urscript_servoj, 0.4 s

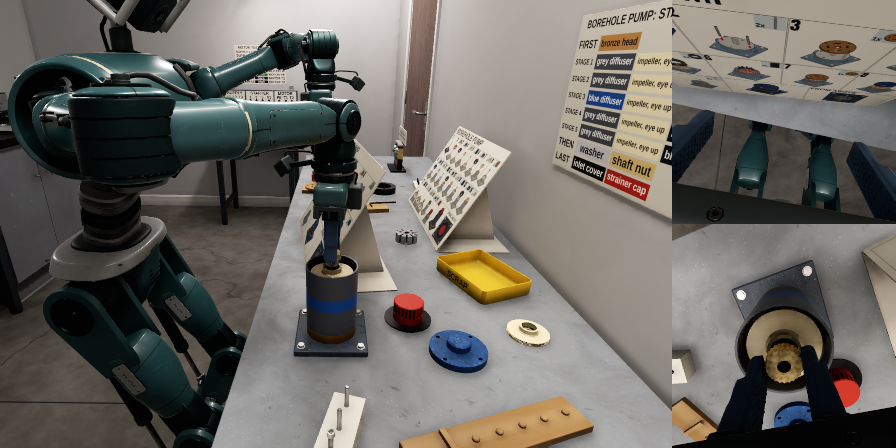R joints 98 54 -98 109 -86 87 61, 433 -237 169, -1 -1 -100, 11 99 -1, 28. L joints 116 33 -98 107 -68 90 -108, 404 101 281, 0 0 -100, 0 -100 0, 110. Torso joints 414. Base. Camera 433 -846 457, 1 93 -37, 100 0 1
servoj([1.7025, 0.9456, -1.7093, 1.9085, -1.5027, 1.5270, 1.0681]) # right
rq_move(189) # right
servoj([2.0180, 0.5771, -1.7164, 1.8678, -1.1856, 1.5622, -1.8779]) # left
rq_move(0) # left
set_torso([0.414])
set_base([0.000, 0.000, 0.0000])

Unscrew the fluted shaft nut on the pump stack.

servoj([1.6866, 0.9472, -1.6895, 1.9117, -1.5145, 1.5325, 0.1102]) # right
rq_move(207) # right
servoj([2.0173, 0.5772, -1.7169, 1.8673, -1.1861, 1.5618, -1.8787]) # left
set_base([0.000, 0.000, 0.0001])
